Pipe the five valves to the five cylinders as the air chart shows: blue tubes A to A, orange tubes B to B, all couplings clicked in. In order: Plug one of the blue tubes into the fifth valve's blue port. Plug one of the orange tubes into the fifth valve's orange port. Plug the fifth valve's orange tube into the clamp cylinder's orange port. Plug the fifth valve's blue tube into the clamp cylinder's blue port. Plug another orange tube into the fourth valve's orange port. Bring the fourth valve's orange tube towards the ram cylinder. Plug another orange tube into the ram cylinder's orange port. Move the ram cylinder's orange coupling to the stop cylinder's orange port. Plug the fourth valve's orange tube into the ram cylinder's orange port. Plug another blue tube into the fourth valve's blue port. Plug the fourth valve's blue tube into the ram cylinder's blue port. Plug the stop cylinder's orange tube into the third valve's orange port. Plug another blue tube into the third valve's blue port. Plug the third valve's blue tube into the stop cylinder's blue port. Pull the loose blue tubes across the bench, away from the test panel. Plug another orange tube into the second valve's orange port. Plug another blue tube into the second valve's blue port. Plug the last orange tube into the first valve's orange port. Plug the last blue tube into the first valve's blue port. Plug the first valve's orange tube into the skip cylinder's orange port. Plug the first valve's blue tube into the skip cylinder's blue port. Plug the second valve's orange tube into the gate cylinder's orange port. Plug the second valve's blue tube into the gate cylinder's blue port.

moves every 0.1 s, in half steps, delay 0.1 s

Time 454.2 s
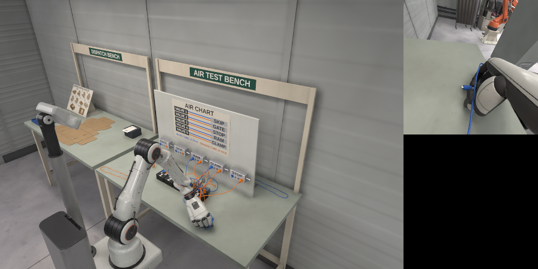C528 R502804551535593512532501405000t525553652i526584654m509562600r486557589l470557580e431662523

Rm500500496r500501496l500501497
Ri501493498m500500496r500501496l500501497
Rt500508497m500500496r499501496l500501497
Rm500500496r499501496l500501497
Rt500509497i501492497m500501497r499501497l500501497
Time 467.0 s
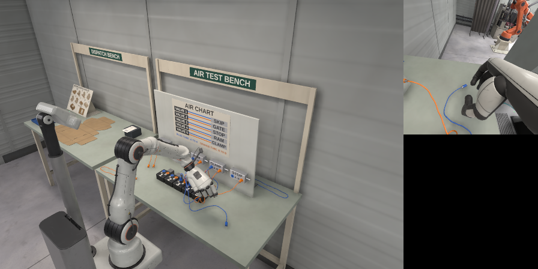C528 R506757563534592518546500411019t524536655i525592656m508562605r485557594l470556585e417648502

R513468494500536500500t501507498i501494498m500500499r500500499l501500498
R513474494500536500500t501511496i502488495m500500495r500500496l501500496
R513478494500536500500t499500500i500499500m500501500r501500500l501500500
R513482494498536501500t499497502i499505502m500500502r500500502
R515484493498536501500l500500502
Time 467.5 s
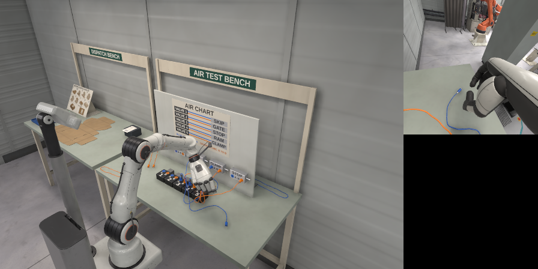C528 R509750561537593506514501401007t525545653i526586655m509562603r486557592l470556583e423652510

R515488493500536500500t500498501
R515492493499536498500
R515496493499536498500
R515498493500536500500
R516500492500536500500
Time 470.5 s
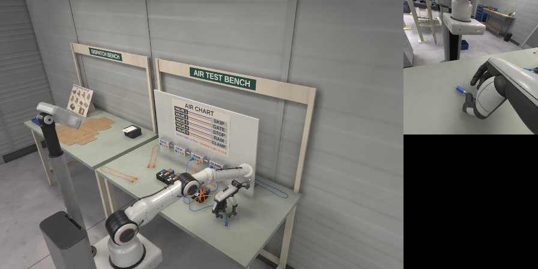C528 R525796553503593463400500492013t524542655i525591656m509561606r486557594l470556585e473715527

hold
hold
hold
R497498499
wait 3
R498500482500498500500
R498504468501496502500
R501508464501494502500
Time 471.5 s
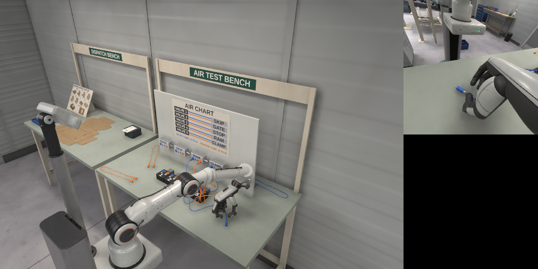C528 R525796552504593463400500491013t524542655i525591656m509561606r486557594l470556585e473714527

R502514470
R501520480500498500500
R499524487
R497520495
R496512498
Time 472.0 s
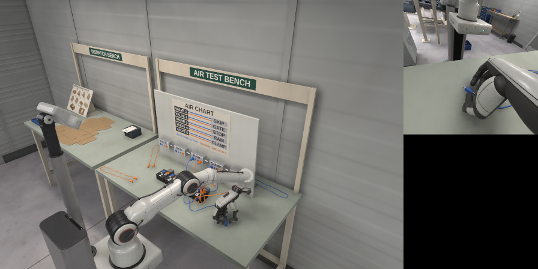C528 R526801546504593463401500488013t524542655i525591656m509561606r486557594l470556585e474711525

R499504498
R499502498
hold
hold
Rt500506500i500495500
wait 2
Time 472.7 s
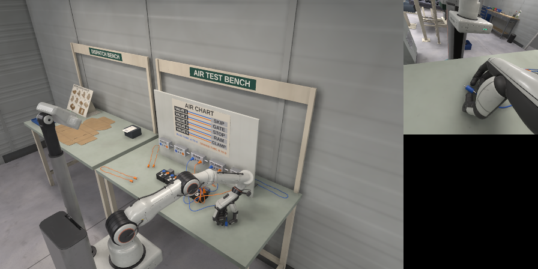C528 R526803545504593464401500488012t525543654i525590656m509561605r486557594l470556585e474711525

Ri500496501
Ri500496501
Rt499501501i500496501
Rt499502500i500495500
Rt500503500i501495500
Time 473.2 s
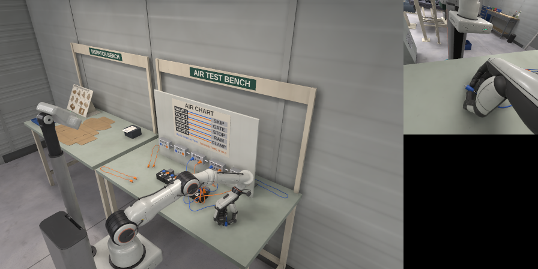C528 R526803546504593464401500488003t525548654i525584657m509561605r486557594l470556585e474711525

Rt500501499i500498499r500500499
Rt501505498i501495497m500500496r500500496l501500497
Rt501509496i502492495m500499495
Rt501510496i502491495r500500496l501501496
Rt501510496i502491495m500500495r500500496l501501496
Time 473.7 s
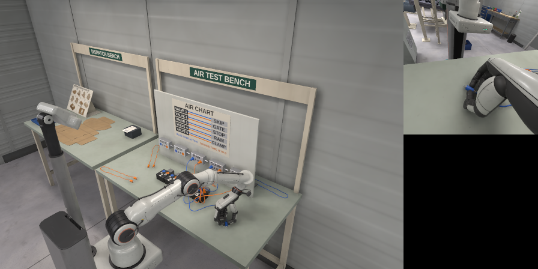C528 R526803545504593464401500488000t525550653i526581656m509561602r486557591l470556582e474711525

Ri501491496m500500495r500500496
Rr500501496l501501497
Rm500500496r500501496l500501497
Rt502510497i502490496m500500496r500501496l500501497
hold
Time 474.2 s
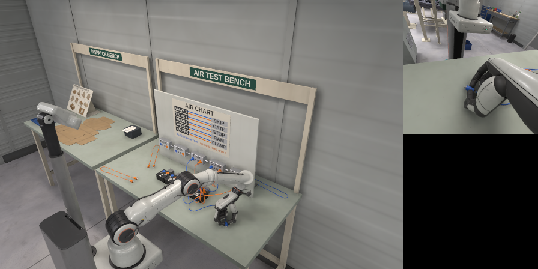C528 R526803545504593463401500488000t524551653i526580656m509561596r486558585l470557577e474711525

Rm500501497r500501497l500501497
hold
Ri501490495m500502498r499502497l500501498
hold
Rm500502498r499502499
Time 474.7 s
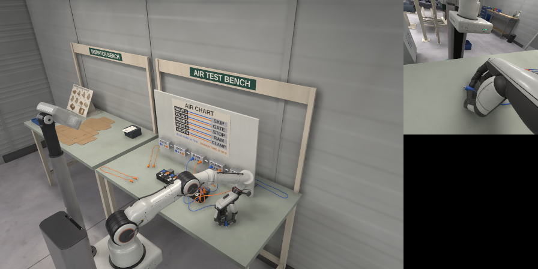C528 R526803545504593463401500488000t525551654i527580656m509562591r486559581l469559573e474711525

R499498498t503515493i503485491m500501499
R499492498t503519491i504482489
R499484498i503482490r500501499
R497476499t503514494i503486493m500500499r500501498l500501499
R497468499t502509497i502490496m500501498r500502498l500501498
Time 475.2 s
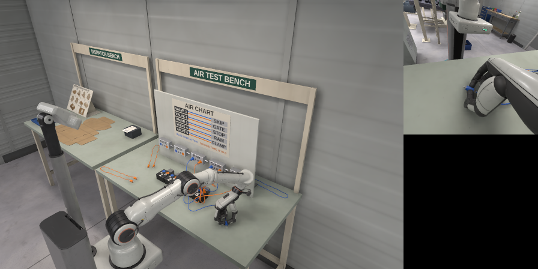C528 R526802545504593463401499488000t524552653i526580656m509564589r485560580l469559573e474710525

R497460499t502508497i500491495r500501499l500500499
R499456498m500500499
R499464498t503510496i502489494m500499501
R499476498t503512495i502488493l501500501
R498488497t503514494i502486492
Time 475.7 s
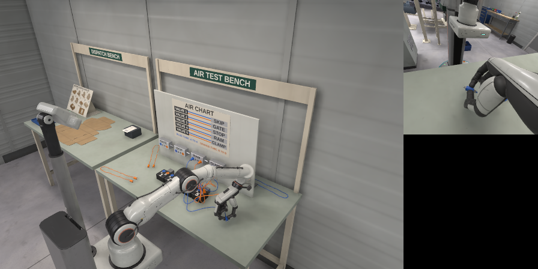C528 R526792546504593464401500487000t524551654i526580657m509564588r486562578l468560571e472705524

R498494497
Rt503509496i502491495m500501499
R497498499m500501500
hold
Rm500500501
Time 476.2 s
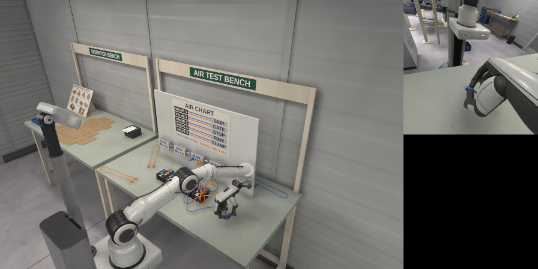C528 R526790545504593464401500488000t525551654i526580657m509565588r486562579l468560572e472705524

R497488499499498498500
R498470501501494497500
R496450505503488493500t502510496i501490494
R495438508505482492500i502490494
R494432513503476491500
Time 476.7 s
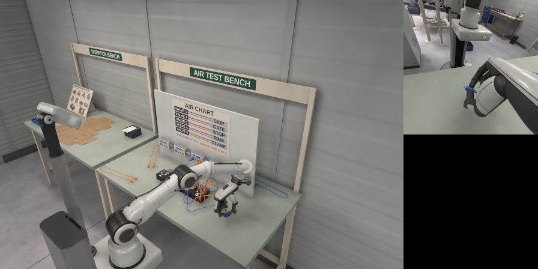C528 R526786546507593464401501484000t525551654i526580657m509565589r486562579l468560572e470699524

R494432516502472489500t503512495i503488493
R492436517501468490500t503514494i502486492
R495442518501468490500t503516493i502484491
R496444519501466490500t503518492i503482490
R493448519500466493500t503520490i504481489
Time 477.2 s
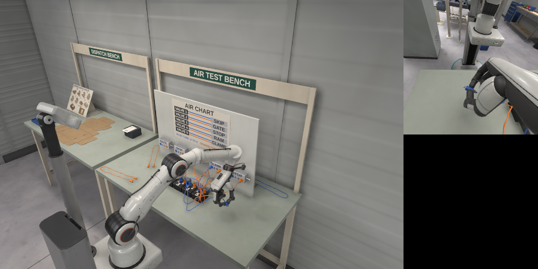C528 R526768551526592472410512457000t525552654i526580656m509565589r486562579l468560572e459683524

R493454519498466494500
R496460519497466492500i503481488
R497464521497466492500
R495468522497466492500
R494472520496466493500
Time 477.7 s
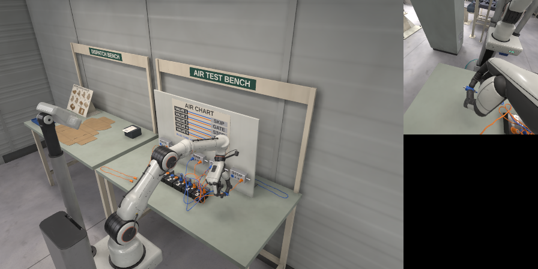C528 R526756557540590483430518431000t525552654i526579656m509565589r486562579l468560572e448673524

R495476522497466495500
R496480524495466496500
R495482522495466496500
R495486525495466496500
R495488522493466497500
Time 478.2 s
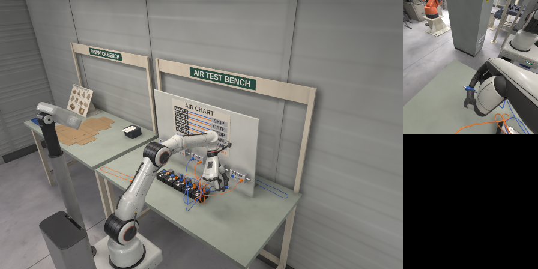C528 R525750564548587494457518411000t525552654i526579656m509565589r486562579l468560572e440667523

R496492524491466497500
R496494524491466497500
R497496525492466498500
R496498524492466498500
R497500525492466498500
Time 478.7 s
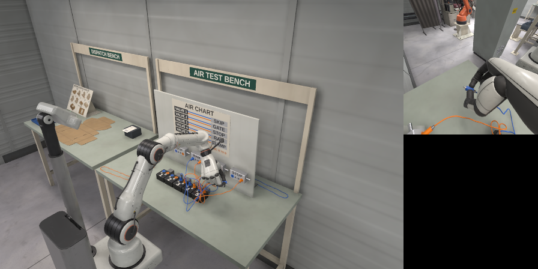C528 R525748572551586504488511401000t525552654i526579656m509565589r486562579l468560572e434663523

R497502525490468499500
R498504523490468499500
R498506523490466499500
R498506523490466499500
R496506524488466500500
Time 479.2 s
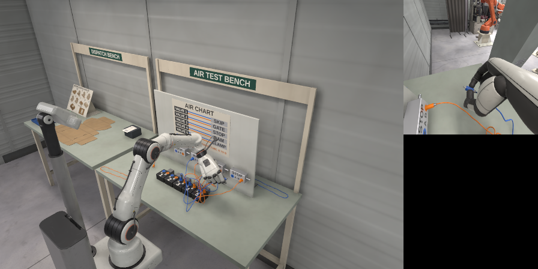C528 R524750580549587511520501402000t525552654i526579656m509565589r486562579l468560572e430661522

R496508524487468499500
R498512523487468499500
R501516523488468500500
R501518523488470500500
R501524523487468501500
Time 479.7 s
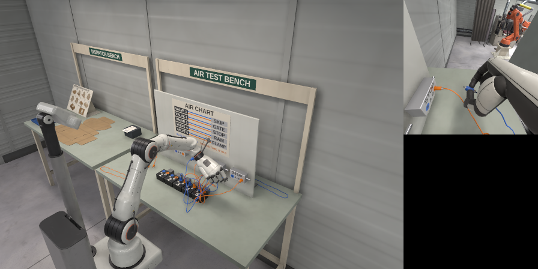C528 R524753587545588515549490413000t525552654i526579656m509565589r486562579l468560572e428660522

R502532525487470501500
R506538525487474501500
R508544523489480502500
R510546520492486503500
R509538513496492500500t505520490i504481489
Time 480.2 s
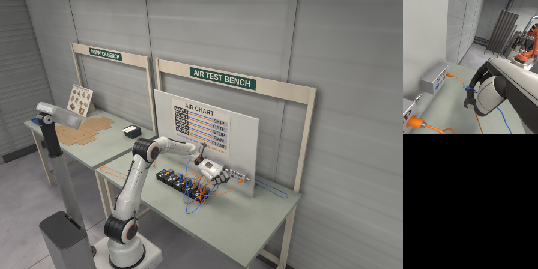C528 R525763594539591514569481431000t525552654i526579656m509565589r486562579l468560572e429663526

R507526507498496501500
R504514502
R502506499500500500500t504518491i504483490
Rt503514493i503487493m500500499
Rt503510495i502491495m500500498r500500499l500500499
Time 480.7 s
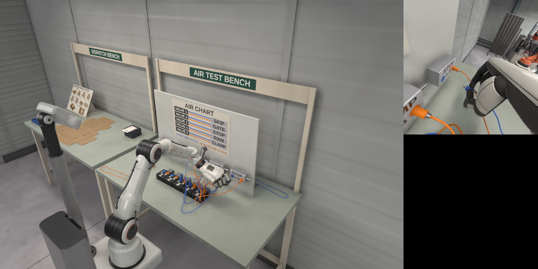C528 R527770597538592512572479434000t526552654i526579656m509565589r486562579l468560572e431667530

R501498497t502509496i501492496m500500499
Rl501500500
Rm500500501r499500500
hold
R501498497
hold
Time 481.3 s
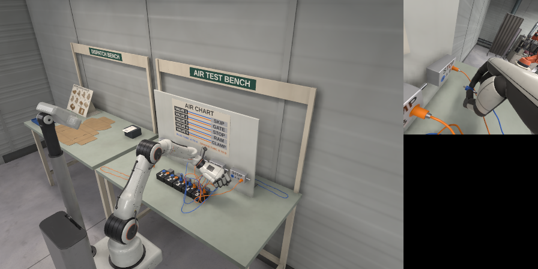C528 R527770597538592512572479434000t526552654i526580657m509565588r485561579l469560571e431667530

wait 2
R508498509498500501500
R519496521498500504500
R530496535496502505500
R537496543t501511495i502489494
R532498539497500502500t502513494i503487493
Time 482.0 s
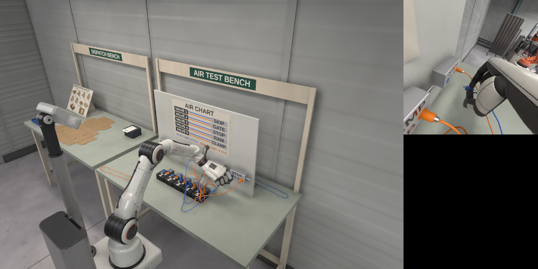C528 R529770600536593511572480434000t526552654i526580657m509565588r485561579l469560571e434672534

R526496529498500501500t502515493i503485492
R519496521t502517491i503483490
R513498513t503519490i503482489
R510498508t503520490i504481489
R506498506t502516492i503484491
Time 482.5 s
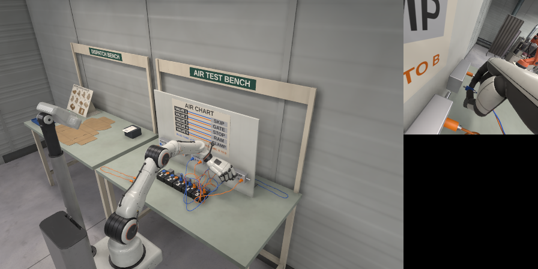C528 R537770609534594508572480434000t526552654i526580656m509565588r485561579l469560571e438681539

R506498506t502512495i502488494m500500499r500501499l500500499
R506496506t502508496i502492495
R508498505t502510496i502491495l501500500
R508498505t503512495i502488494m500500501r500500501l501500501
R507498503t503514494i502486493
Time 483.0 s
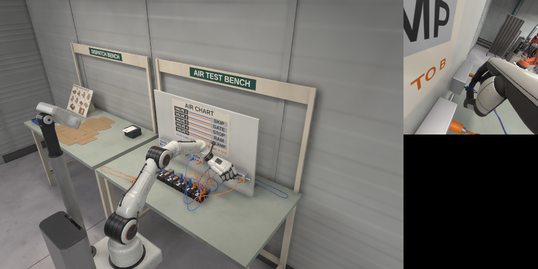C528 R539769611534594509572480434000t525552654i526580656m509565587r485562578l468560571e439683541

Rt504516492i503484491
Rt504518491i503483490
Rt505520490i504481489
hold
R505498504
R507500507
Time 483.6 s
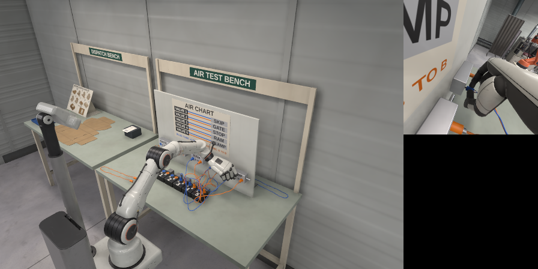C528 R539769611535593509572480434000t525552654i526580656m509565588r486562579l468560572e439683541

R508500509
R510500512
R511500514t503519490
R509500511
R508500512
